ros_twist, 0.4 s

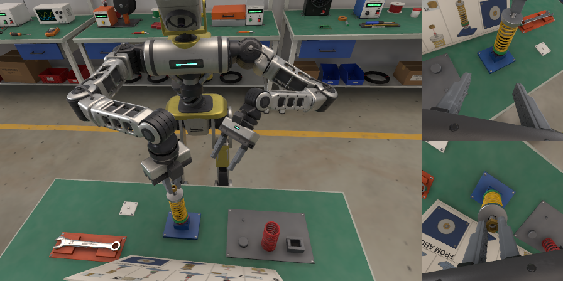R 515 -22 209, 0 0 -100, -65 76 0, 16. L 410 114 193, 51 -52 -69, -72 -70 0, 62. Base. Camera 917 106 740, -74 -3 -67, 0 100 -5

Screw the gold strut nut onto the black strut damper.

right_twist: {linear: {x: 0.002, y: -0.001, z: -0.016}, angular: {x: 0.00, y: 0.00, z: 0.00}}
right_gripper: {position: 0.000}
left_twist: {linear: {x: 0.000, y: 0.000, z: 0.000}, angular: {x: 0.00, y: 0.00, z: 0.00}}
left_gripper: {position: 0.062}
cmd_vel: {linear: {x: 0.000, y: 0.000}, angular: {z: 0.000}}
